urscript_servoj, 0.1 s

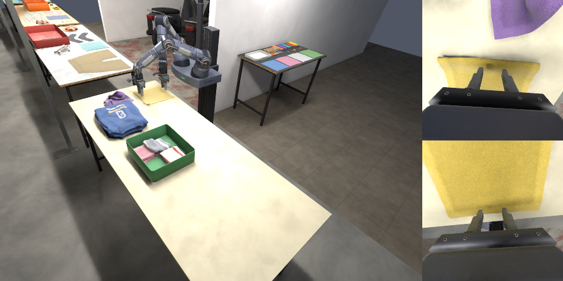R joints -40 57 -10 114 -24 21 57, 346 1 47, 0 0 -100, 0 -100 0, 43. L joints -23 72 -9 66 -13 50 29, 568 0 49, 0 -1 -100, 0 -100 1, 42. Torso joints 576. Base. Camera 1264 1683 1045, -52 -56 -64, -77 63 8
servoj([-0.6972, 1.0003, -0.1769, 1.9980, -0.4138, 0.3747, 0.9906]) # right
rq_move(156) # right
servoj([-0.4085, 1.2506, -0.1595, 1.1464, -0.2250, 0.8773, 0.5011]) # left
rq_move(157) # left
set_torso([0.576])
set_base([0.000, 0.000, 0.0000])

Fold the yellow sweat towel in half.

servoj([-0.6960, 1.0254, -0.1825, 1.9914, -0.4157, 0.3554, 0.9932]) # right
servoj([-0.4039, 1.2680, -0.1605, 1.1416, -0.2258, 0.8637, 0.5016]) # left
